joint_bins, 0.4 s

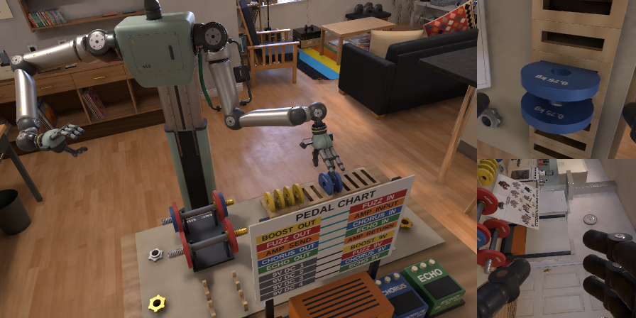R joints 36 85 -75 103 17 65 66, 440 -276 370, 18 98 4, -1 -4 100, 45, tips 0 -32 145, 23 31 146, 0 31 146, -23 31 147. L joints 18 5 65 95 21 -93 -67, 379 655 134, 34 12 -93, -88 -31 -36, 116, tips 0 68 145, 23 -103 129, 0 -66 147, -23 -103 129. Torso joints 922. Base. Camera 1453 372 980, -81 -5 -59, -1 100 -8

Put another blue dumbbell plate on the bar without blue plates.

128 128 128 128 128 128 128 92 128 128 128 128 128 128 128 128 128 128 128 128 131 135 122 90 126 151 136 202 128 121 130 128 130 129 128 140 129 128 129 129 128 128 128 128
